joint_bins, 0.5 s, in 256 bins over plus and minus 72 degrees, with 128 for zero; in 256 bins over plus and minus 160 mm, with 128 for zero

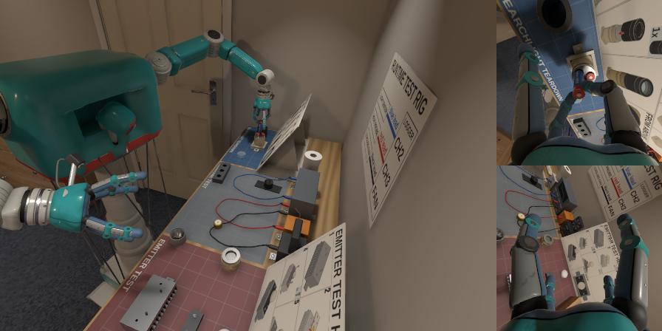R joints 25 76 -21 127 85 -30 80, 465 -223 312, 60 72 -34, 79 -60 12, 126, tips 0 -73 123, 72 0 123, 0 72 123, -72 0 123. L joints 52 102 -76 91 -75 65 36, 348 617 142, -1 0 -100, 79 62 -1, 13, tips 0 13 123, 81 0 120, 0 -14 123, -75 0 122. Torso joints 534. Base. Camera 804 -423 664, -36 73 -58, 88 47 5

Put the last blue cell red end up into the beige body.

128 128 128 128 128 128 128 255 128 128 128 128 128 128 128 128 128 128 128 128 126 126 127 127 127 126 128 1 128 128 128 128 128 128 128 128 128 128 128 128 128 128 128 128
